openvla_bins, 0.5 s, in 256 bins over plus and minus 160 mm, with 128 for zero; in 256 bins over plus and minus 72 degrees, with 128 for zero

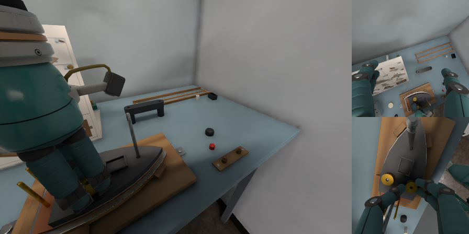R -125 85 161, 0 85 52, 78 33 -53, 20, tips 0 -18 146, 12 18 147, -12 19 147. L -241 -315 171, -1 46 89, 99 -12 8, 126, tips 0 75 145, 12 -74 147, -12 -74 147. Base. Head -8 32. Camera 226, 0 -85 -53

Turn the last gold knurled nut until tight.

128 128 128 128 129 129 1 128 136 125 128 122 126 128 123 126 128 128 128 128 128 128 255 128 128 128 128 128 128 128 128 128 128 128 128 128 128
